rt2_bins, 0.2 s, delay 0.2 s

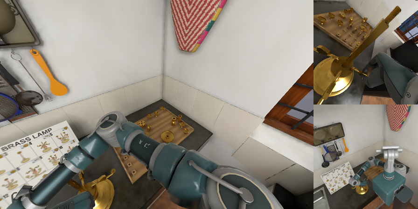R 341 97 149, -2 -4 -100, -5 -100 4, 5, tips 15 31 124, 16 57 126, 7 45 63, -10 43 56, -22 42 51. Base. Head -40 38. Camera 120 -56 701, 60 -51 -62, -64 -77 0

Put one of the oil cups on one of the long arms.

0 127 124 167 128 127 96 153 128 119 128 128 136 128 128 127 131 128 126 132 129 126 130 128 128 128 128 128
